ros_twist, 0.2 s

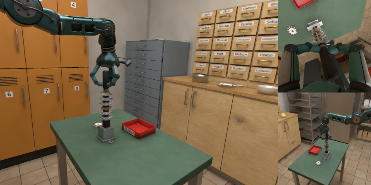R 636 10 242, -20 -20 -96, -70 -65 29, 24, tips 0 -22 135, 16 9 134, -17 10 135. Base. Camera 323 -637 391, 59 77 -23, 80 -60 4

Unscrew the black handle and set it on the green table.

twist: {linear: {x: 0.006, y: -0.005, z: 0.005}, angular: {x: 0.01, y: 0.03, z: 2.04}}
gripper: {position: 0.009}
thumb: {thumb_x: 0.000, thumb_y: 0.000, thumb_z: 0.000}
index: {index_x: 0.000, index_y: 0.000, index_z: 0.000}
middle: {middle_x: 0.000, middle_y: 0.000, middle_z: 0.000}
cmd_vel: {linear: {x: 0.000, y: 0.000}, angular: {z: 0.00}}
